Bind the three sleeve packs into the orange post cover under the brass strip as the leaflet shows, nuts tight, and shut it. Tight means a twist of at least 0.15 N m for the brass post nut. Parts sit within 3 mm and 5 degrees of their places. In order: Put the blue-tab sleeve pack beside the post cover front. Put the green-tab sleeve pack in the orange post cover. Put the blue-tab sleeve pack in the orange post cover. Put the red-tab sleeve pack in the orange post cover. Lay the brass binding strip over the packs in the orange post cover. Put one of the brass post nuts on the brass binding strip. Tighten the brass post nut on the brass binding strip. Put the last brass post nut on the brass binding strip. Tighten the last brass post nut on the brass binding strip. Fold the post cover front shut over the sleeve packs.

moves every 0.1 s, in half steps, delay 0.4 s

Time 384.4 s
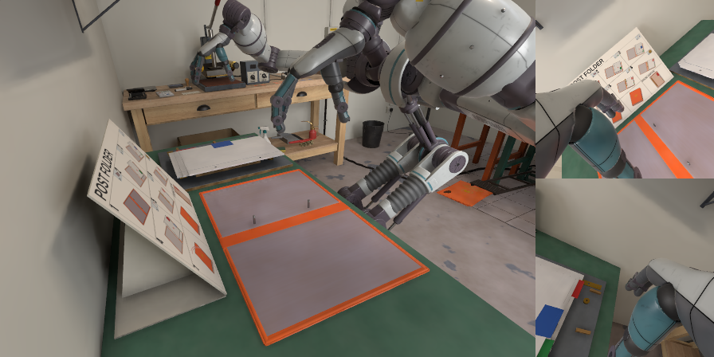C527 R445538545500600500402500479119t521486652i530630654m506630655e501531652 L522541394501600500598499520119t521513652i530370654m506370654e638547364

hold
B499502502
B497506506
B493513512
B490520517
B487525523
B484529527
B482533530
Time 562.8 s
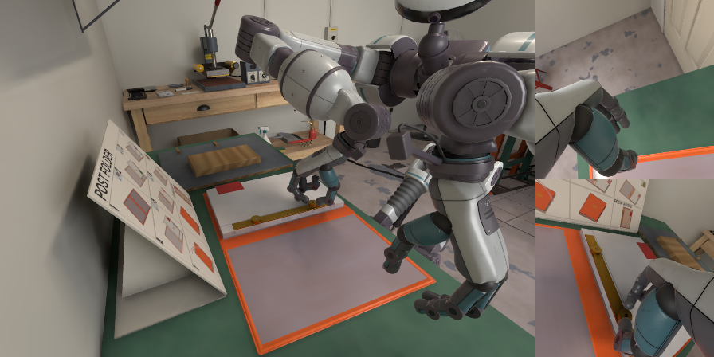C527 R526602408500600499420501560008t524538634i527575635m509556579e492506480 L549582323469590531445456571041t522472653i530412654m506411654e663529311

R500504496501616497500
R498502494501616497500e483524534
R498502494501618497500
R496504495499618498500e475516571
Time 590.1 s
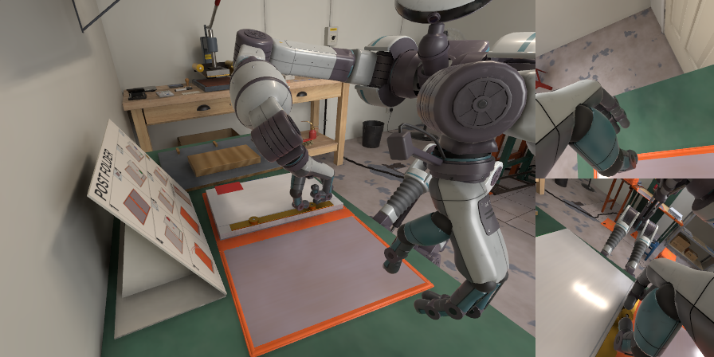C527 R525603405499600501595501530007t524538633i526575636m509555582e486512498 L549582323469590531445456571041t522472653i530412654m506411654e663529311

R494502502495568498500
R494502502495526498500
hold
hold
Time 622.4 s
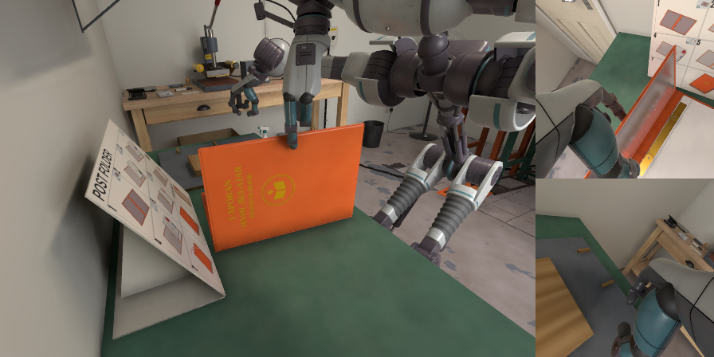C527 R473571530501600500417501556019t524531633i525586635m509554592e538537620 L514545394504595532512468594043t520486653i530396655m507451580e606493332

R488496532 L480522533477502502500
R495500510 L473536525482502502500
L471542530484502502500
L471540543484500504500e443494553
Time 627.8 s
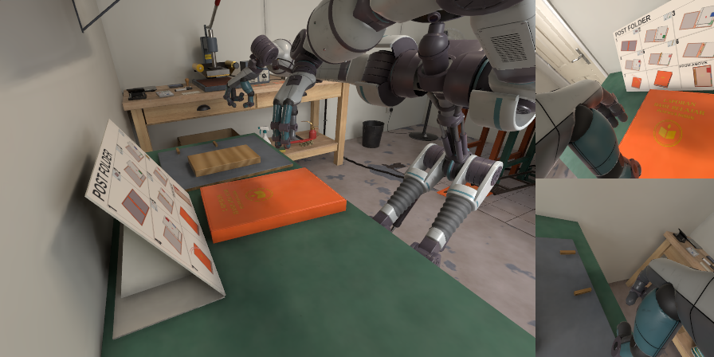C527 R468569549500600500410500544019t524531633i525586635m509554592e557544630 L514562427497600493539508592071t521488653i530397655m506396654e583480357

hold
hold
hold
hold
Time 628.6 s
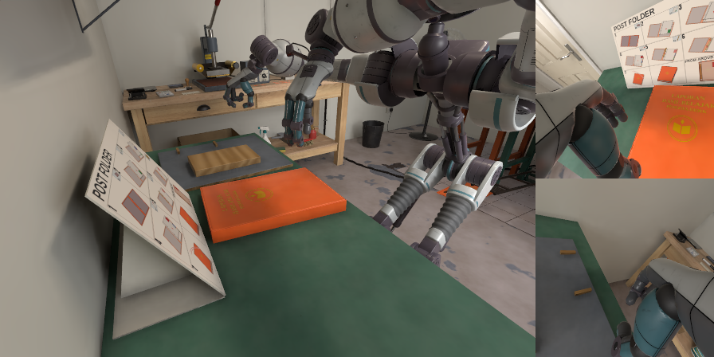C527 R468569549500600500410500544019t524531633i525586635m509554592e557544630 L519557420500600500545500590071t521488653i530397655m506396654e591481349

hold
hold
hold
hold
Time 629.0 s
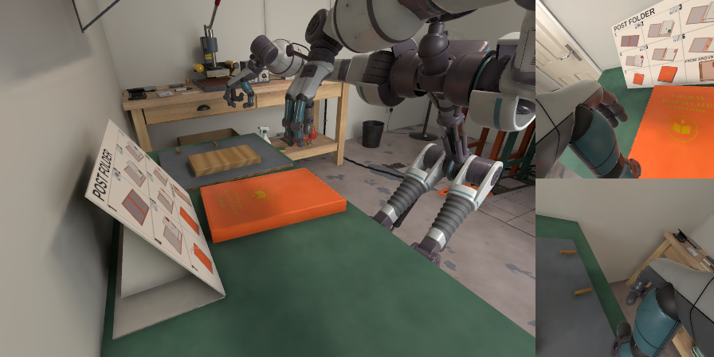C527 R468569549500600500410500544019t524531633i525586635m509554592e557544630 L519557420500600500544500590071t521488653i530397655m506396654e591481349

hold
hold
hold
hold
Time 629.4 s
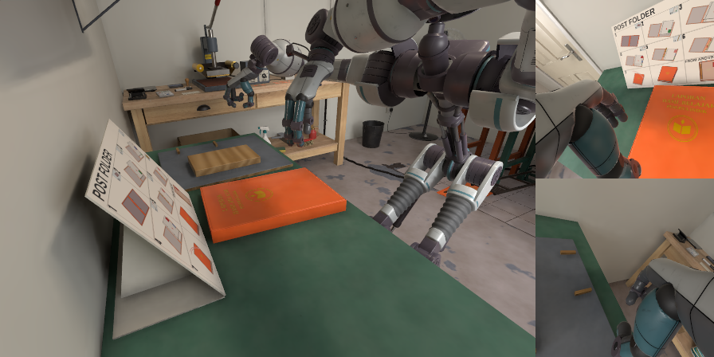C527 R468569549500600500410500544019t524531633i525586635m509554592e557544630 L519557420500600500544500590071t521488653i530397655m506396654e591481349

done
